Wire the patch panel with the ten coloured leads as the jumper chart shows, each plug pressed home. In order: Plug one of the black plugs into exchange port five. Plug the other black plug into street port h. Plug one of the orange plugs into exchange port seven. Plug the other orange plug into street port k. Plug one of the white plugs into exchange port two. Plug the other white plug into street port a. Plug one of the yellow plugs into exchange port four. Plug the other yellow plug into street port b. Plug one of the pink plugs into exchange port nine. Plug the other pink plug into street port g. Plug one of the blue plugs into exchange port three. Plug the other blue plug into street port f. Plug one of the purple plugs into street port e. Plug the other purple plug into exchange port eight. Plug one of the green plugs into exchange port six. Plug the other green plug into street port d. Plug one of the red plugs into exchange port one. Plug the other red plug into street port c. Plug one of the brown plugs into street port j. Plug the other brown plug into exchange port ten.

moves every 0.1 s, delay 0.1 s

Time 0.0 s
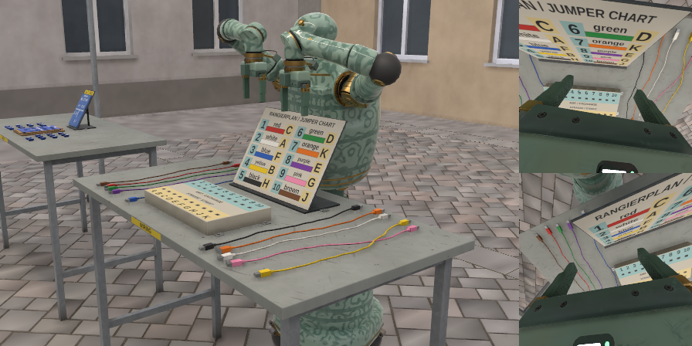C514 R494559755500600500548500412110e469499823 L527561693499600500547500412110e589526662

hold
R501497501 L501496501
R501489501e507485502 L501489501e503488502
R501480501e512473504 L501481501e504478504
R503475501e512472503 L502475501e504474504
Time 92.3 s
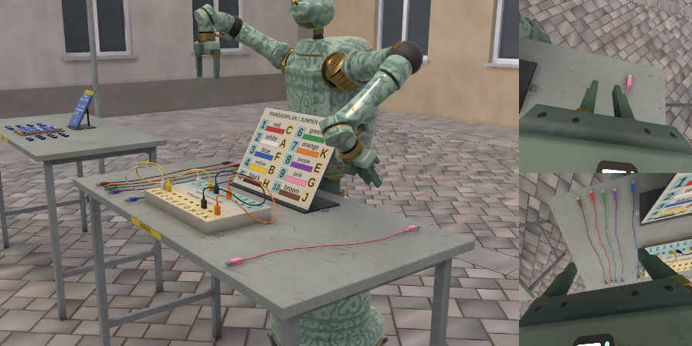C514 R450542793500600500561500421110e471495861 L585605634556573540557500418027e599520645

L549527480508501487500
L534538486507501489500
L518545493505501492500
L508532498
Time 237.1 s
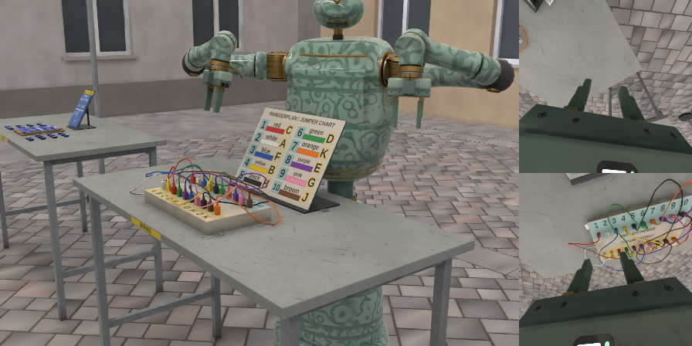C514 R458563720482598487559500419050e439528791 L599563635494598483597501476050e669531662

R499499501
R500500500
hold
hold
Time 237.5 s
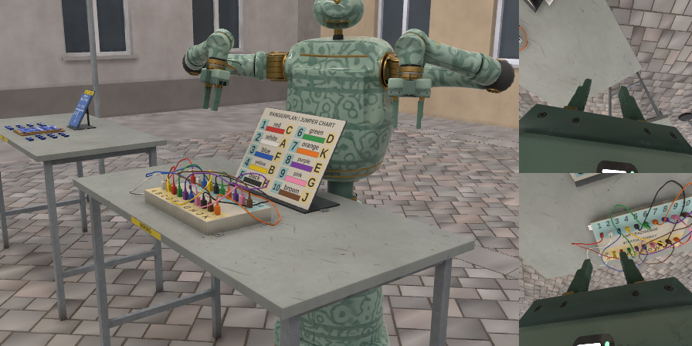C514 R457563721482598488559501419050e439528791 L599563635494598483597501476050e669531662

hold
hold
hold
hold
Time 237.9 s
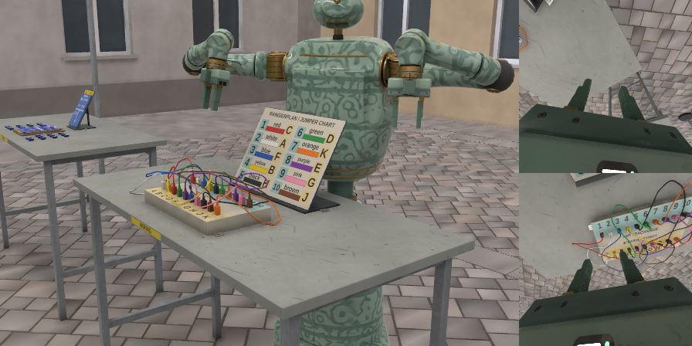C514 R457563721482598488559501419050e439528791 L599563635494598483597501476050e669531662

hold
hold
hold
hold
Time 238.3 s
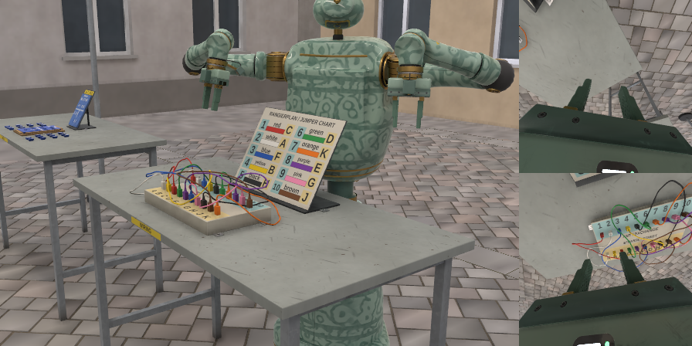C514 R457563721482598488559501419050e439528791 L599563635494598483597501476050e669531662

hold
hold
hold
hold
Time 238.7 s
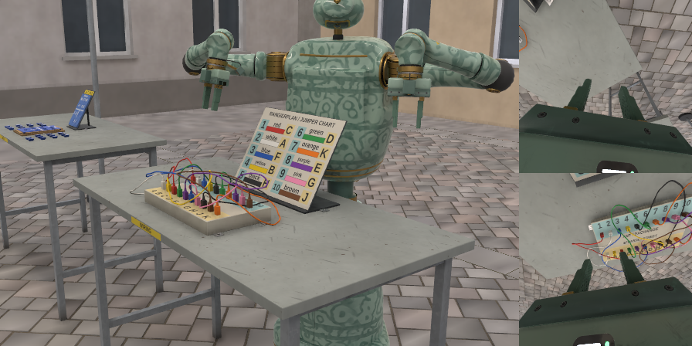C514 R457563721482598488559501419050e439528791 L599563635494598483597501476050e669531662

done
